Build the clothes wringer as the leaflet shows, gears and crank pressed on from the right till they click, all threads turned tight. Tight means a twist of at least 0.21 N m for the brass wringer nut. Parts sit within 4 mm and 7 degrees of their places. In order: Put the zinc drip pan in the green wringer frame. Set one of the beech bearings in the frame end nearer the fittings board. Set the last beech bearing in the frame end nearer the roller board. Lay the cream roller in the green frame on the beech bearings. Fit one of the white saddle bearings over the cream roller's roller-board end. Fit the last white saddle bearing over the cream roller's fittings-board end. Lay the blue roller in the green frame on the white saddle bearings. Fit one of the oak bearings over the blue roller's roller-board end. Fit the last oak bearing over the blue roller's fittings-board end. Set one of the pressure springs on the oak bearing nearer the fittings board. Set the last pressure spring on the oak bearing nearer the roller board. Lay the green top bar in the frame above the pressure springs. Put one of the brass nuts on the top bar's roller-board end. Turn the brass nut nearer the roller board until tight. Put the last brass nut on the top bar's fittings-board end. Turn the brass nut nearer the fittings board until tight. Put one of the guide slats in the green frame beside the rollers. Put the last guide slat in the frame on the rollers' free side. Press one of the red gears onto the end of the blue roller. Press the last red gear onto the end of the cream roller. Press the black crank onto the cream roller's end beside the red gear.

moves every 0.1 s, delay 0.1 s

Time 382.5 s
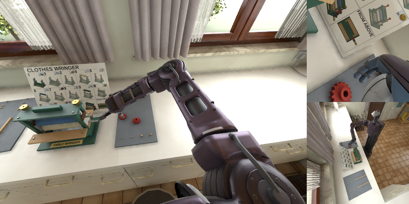C546 R452628352515598508453500588050t512508604i520571606m505571605r492534555l482533550e517552329 E472546

hold
hold
R499498499
hold
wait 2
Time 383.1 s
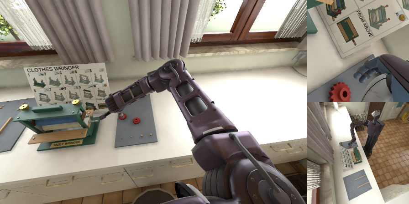C546 R452628352515599508453500588050t512508604i520571606m505571605r492534555l482533550e517551329 E472546

R500508499
R500517499
R500522498
R500518498t500506500i500495500m500494500
R500511498t500512500i500489500m500488500
